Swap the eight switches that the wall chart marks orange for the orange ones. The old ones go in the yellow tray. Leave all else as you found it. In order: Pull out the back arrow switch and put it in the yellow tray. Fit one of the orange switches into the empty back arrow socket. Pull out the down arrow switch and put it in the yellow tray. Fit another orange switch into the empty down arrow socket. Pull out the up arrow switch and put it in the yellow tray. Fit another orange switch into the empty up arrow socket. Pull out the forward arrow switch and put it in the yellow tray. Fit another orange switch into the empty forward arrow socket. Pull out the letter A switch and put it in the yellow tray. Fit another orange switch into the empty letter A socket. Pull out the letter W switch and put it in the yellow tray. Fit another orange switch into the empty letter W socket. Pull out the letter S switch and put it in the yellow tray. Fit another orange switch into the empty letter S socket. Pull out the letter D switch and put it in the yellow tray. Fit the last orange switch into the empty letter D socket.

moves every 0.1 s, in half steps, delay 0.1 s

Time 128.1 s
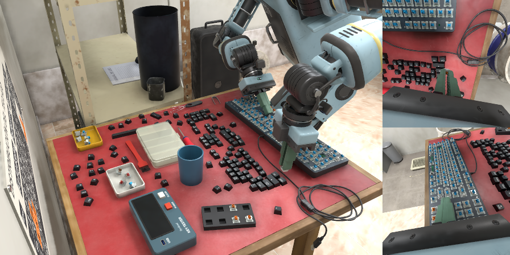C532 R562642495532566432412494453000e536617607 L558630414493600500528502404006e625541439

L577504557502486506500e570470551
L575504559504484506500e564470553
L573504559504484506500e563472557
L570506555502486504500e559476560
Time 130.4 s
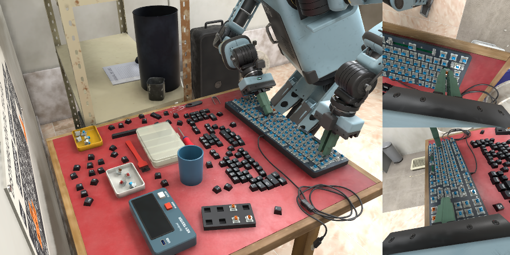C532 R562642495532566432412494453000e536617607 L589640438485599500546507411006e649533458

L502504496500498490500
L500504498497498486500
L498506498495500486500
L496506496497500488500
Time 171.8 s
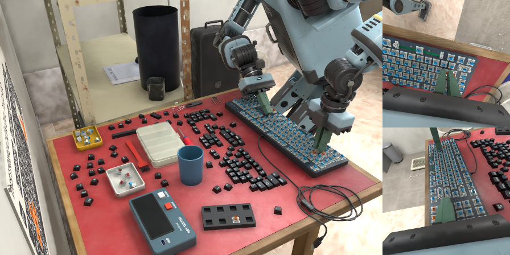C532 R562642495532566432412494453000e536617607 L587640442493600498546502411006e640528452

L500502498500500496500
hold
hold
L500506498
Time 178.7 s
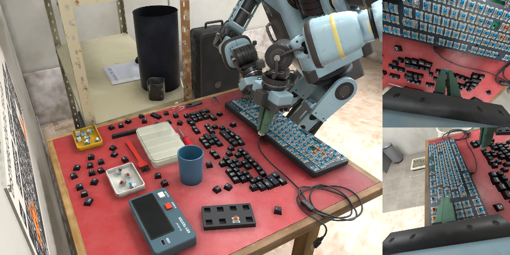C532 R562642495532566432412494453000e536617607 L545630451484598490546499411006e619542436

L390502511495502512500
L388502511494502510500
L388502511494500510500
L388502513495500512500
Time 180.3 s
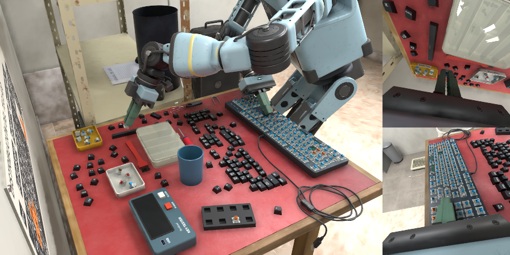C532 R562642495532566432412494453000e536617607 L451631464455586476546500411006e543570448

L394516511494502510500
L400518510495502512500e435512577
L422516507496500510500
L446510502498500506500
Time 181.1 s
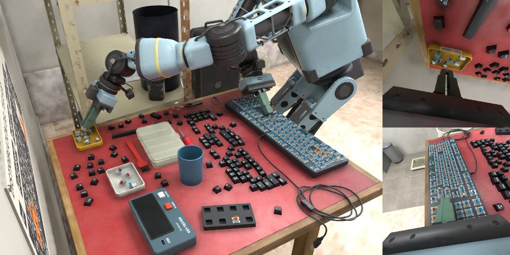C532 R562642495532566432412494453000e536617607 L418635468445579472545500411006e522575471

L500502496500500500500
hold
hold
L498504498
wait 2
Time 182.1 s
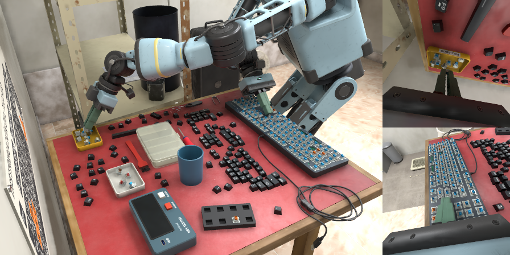C532 R562642495532566432412494453000e536617607 L420637468449582474545500411006e522575472

L506532498
L502526498500500498510
L500516498500500500504
L498506498500500500500
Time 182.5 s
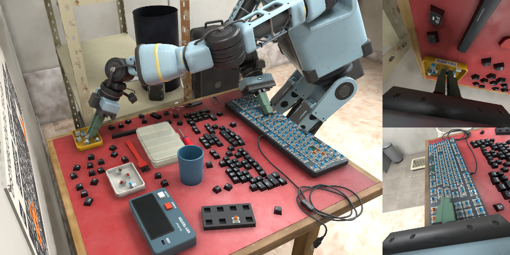C532 R562642495532566432412494453000e536617607 L422643469453585476545500411011e522577474

hold
hold
hold
hold
hold
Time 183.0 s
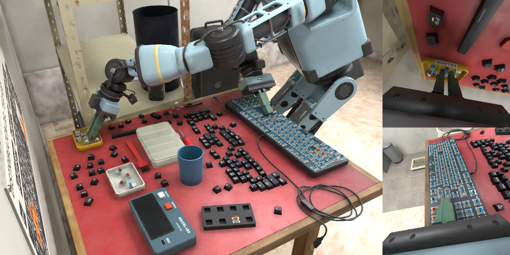C532 R562642495532566432412494453000e536617607 L422643469453585476545500411010e522577474

L500490498
L502474496
L509460488500502496500
L521454477502504494500
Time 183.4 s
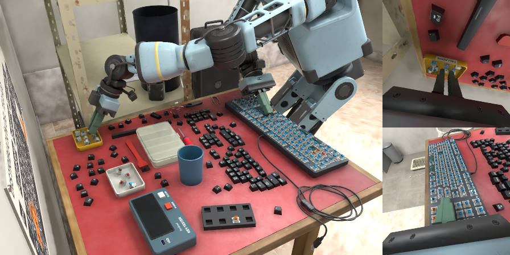C532 R562642495532566432412494453000e536617607 L422640468453585476545500411010e522576472

L538444464502506492500
L552438454501506488500e539460434
L560436447501506486500e545456436
L564440443503506486500
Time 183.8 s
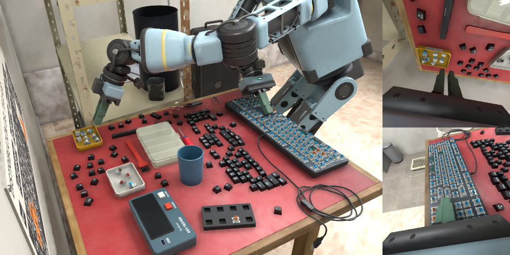C532 R562642495532566432412494453000e536617607 L430628462457587478542498409010e529569461

L567446439503508488500
L571458437503508488500
L573468435503508486500
L575476433503508486500
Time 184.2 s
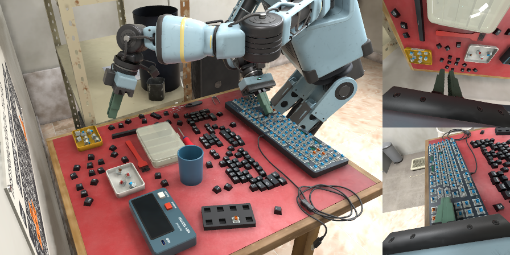C532 R562642495532566432412494453000e536617607 L447614448465592483535496407010e541563448

L577484431503508488500
L579488429503506488500
L579492429503506488500
L579496431503508488500
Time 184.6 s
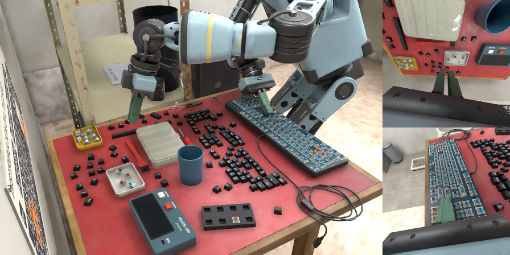C532 R562642495532566432412494453000e536617607 L464610433472595486530495405010e554560439

L579502431503508486500
L577508431503508488500e555488482
L579514429503508488500e551486484
L579516429503508488500
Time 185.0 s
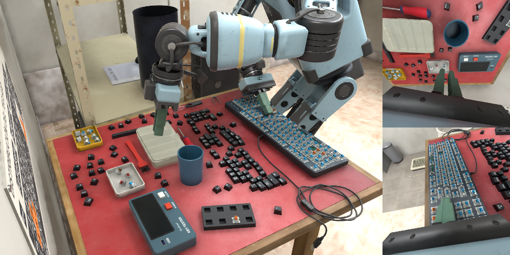C532 R562642495532566432412494453000e536617607 L482610418480597490523495403010e567557434

L577522431505508488500
L577528433505508488500
L575536433503508488500
L571542435503508488500
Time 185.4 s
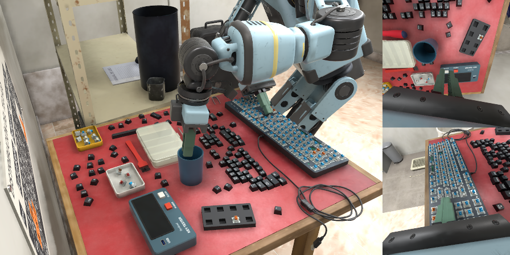C532 R562642495532566432412494453000e536617607 L497614406487599494517497402010e577556432

L567552437503508488500
L566560441506506490500
L562564445506506490500
L556562450504508490500
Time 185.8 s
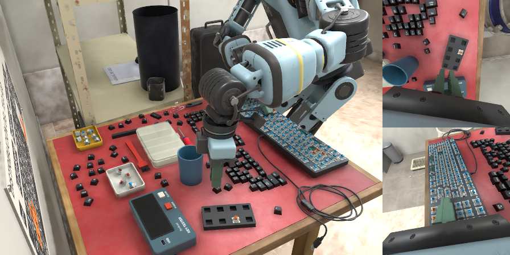C532 R562642495532566432412494453000e536617607 L512624392495600498511499401010e581558431

L542548462
L527532473
L513516485
L504508494
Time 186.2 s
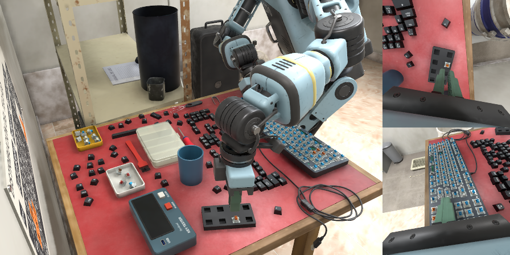C532 R562642495532566432412494453000e536617607 L523635384500600500508500400010e580560432

hold
hold
hold
L500514500
L504526500502500498500
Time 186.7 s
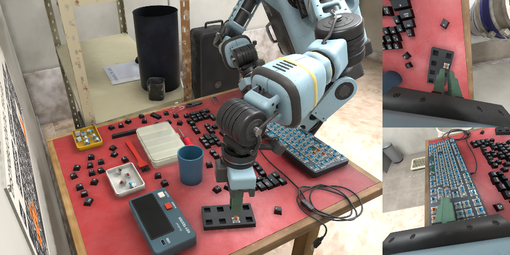C532 R562642495532566432412494453000e536617607 L523635384500600500508500400010e580560432

L504534500
L504534498
L502526498
L500518498
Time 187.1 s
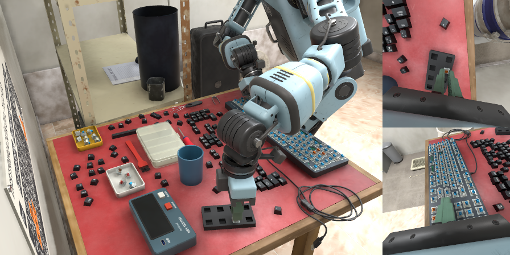C532 R562642495532566432412494453000e536617607 L524642384501600500508500400010e578563432

L498512498
hold
hold
L498504498500500500490
hold
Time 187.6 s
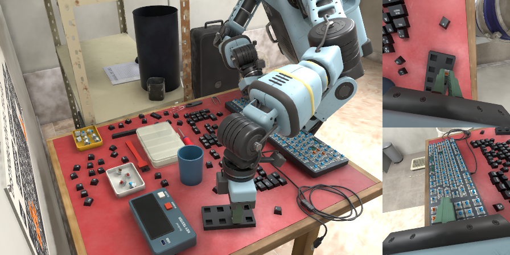C532 R562642495532566432412494453000e536617607 L524643384501600500508500400010e577563433

hold
hold
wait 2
L500498498
L500490498
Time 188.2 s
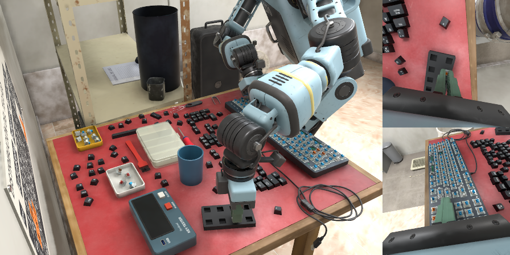C532 R562642495532566432412494453000e536617607 L524643384500600500508500400006e578563432

L500478496
L500470500
L513468511500496502500
L529468527500492502500
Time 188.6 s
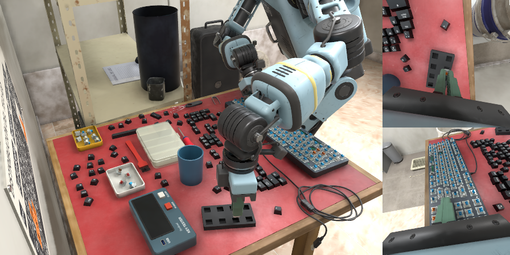C532 R562642495532566432412494453000e536617607 L524637385500600500508500400006e580561432

L548474546502488504500
L561484563502488504500
L569492571502486504500e600458508
L569494573504486506500e595460516
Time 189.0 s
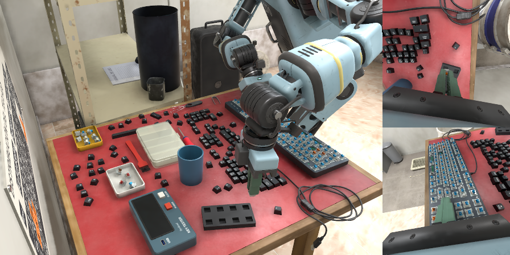C532 R562642495532566432412494453000e536617607 L535632396497600499516499401006e597552431

L569498573504486506500e585460520
L569500571504486504500e577460525
L569502571502486504500e577462531
L569504571502488504500
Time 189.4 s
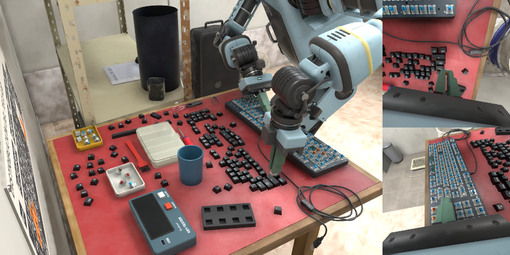C532 R562642495532566432412494453000e536617607 L550630412493600500527502404006e617543435

L569502569504488506500
L567502569504486506500
L567504569502486504500e560470543
L567504571502486504500e558472548
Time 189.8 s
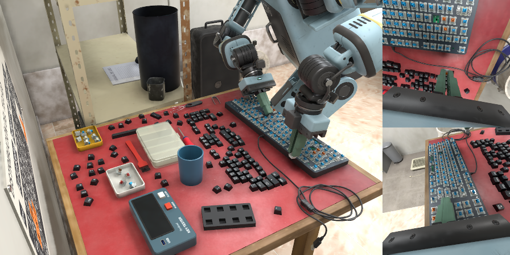C532 R562642495532566432412494453000e536617607 L566631427489599500536504407006e632535444

L567504569504486506500e560472553
L565508567504488506500e554474554
L552516556502492504500e538484540
L536522538e521496521
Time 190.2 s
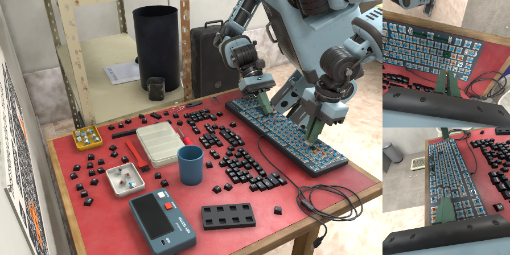C532 R562642495532566432412494453000e536617607 L580632442485599500545507411006e645529455

L519528517
L504530504
L498522498
L498512496
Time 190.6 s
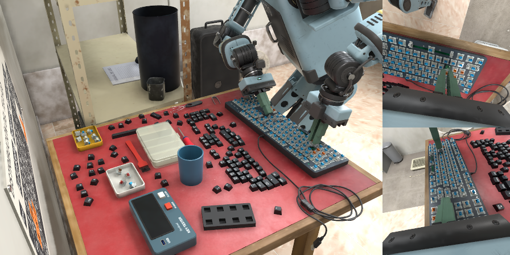C532 R562642495532566432412494453000e536617607 L584638447485599500545507411006e647529457

hold
hold
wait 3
L502506498502498500500
L504510500
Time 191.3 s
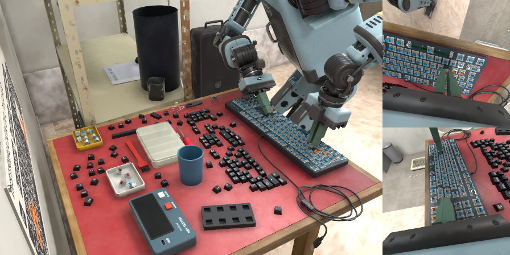C532 R562642495532566432412494453000e536617607 L584638446485599500545507411006e646530456

L502510500
L500508498500500498500
L502506496
L504504496
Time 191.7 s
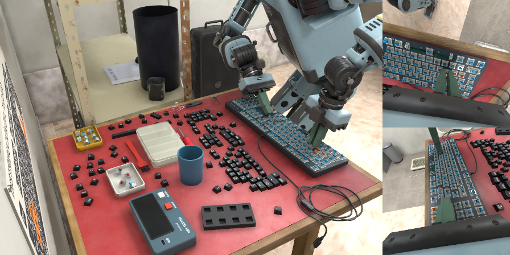C532 R562642495532566432412494453000e536617607 L585640446486599500546507411006e646531455

hold
L504504496500500496500
L502504498498500492500
L500504498497498486500
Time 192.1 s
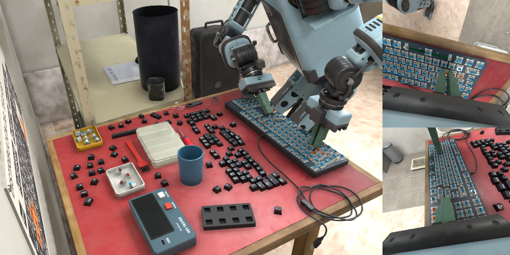C532 R562642495532566432412494453000e536617607 L585640446487599500546506411006e645531455

L498504498497498484500
L498504498497500488500
L498504498498500494500
hold
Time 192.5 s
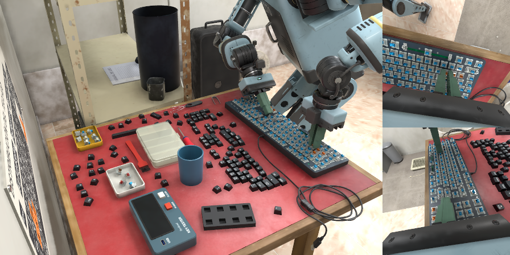C532 R562642495532566432412494453000e536617607 L585641446496600497547499412006e642532451

hold
hold
L500506498
L500508498500502500500
L500512498
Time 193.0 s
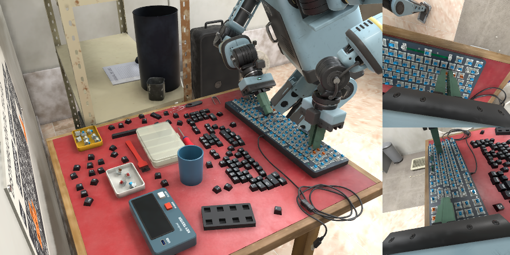C532 R562642495532566432412494453000e536617607 L585641446496600497547499412006e641532451

L500514496e498512496
L500514496502500498500
hold
L500506498
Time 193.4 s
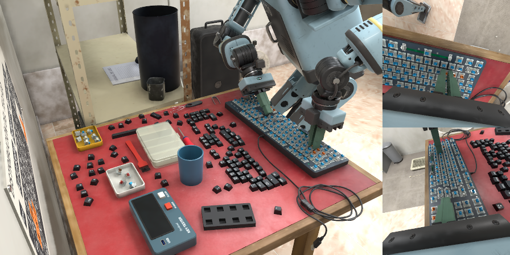C532 R562642495532566432412494453000e536617607 L585641446497600497546499411006e642533451

L500498498
hold
L500498498
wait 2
L500502498
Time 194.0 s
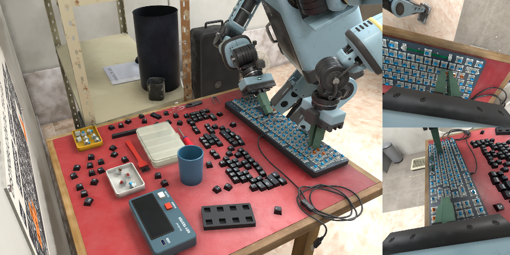C532 R562642495532566432412494453000e536617607 L585641446497600497546499411006e641533451

hold
hold
hold
R496528508 L500502498500500500510
R496508508 L500500498500500500504
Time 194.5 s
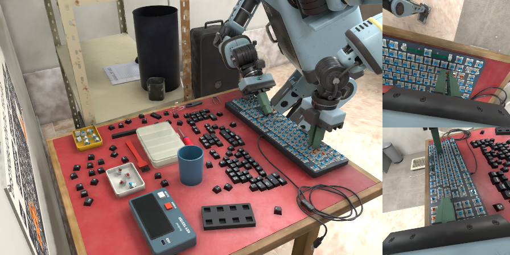C532 R562642495532566432412494453000e536617607 L585641446497600497546499411006e641533451

R498486504 L500492498
R498460504504500502540e484484491 L500482498
R495434512502500500540e474478495 L502470500
R491426520502500500540e472478501 L500460500500500500540
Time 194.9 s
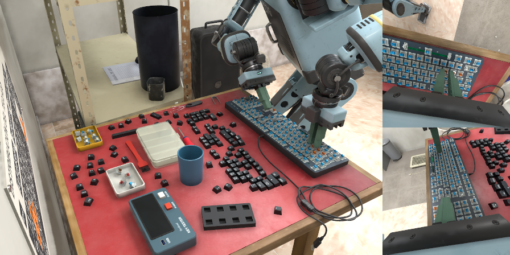C532 R561636496531569435412495453000e534615606 L585638446497600497546499411010e642531452

R489438520500500500540 L500448500500500500540
R493460514500498500540 L500438500500500500540e519468533
R496480506500498500540 L500446500500500500539e517474529
R500494502500500500540 L502464500e511484520
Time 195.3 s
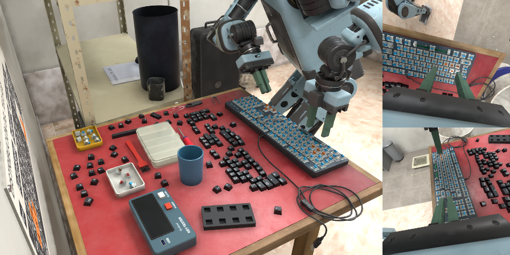C532 R559624500531570435412495453015e530612607 L585626446497600497546499411052e646525458

R500500500500500500540 L500484500e504492510
R500502500500500500534 Le500498502
hold
L500500500
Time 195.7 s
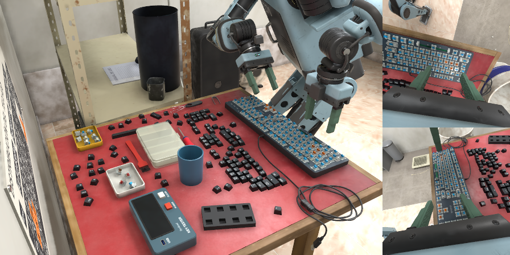C532 R559624500531570435412495453065e529611607 L585623446497600497546499411070e647523461

hold
hold
hold
hold
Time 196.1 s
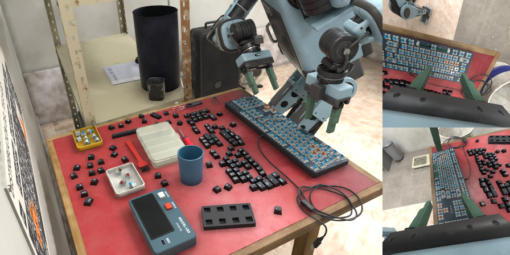C532 R559624500531570435412495453070e529611607 L585623446497600497546499411070e647522461

hold
hold
hold
hold
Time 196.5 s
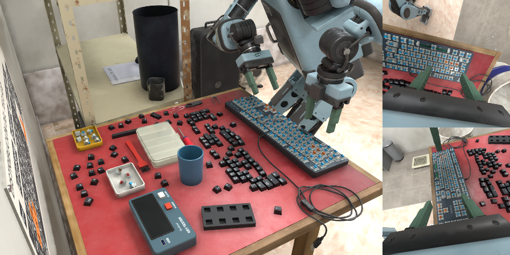C532 R559624500531570435412495453070e529611607 L585623446497600497546499411070e647522461

done
